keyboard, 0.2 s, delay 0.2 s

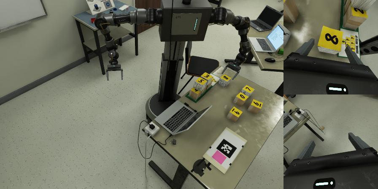R -230 1059 1149, 6 64 -76, -100 0 -8, 110. L 839 1171 1319, -55 67 -51, -68 0 73, 102. Base. Camera 1259, 0 74 67, 100 0 0

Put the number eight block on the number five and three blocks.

L> a7 f17 s6
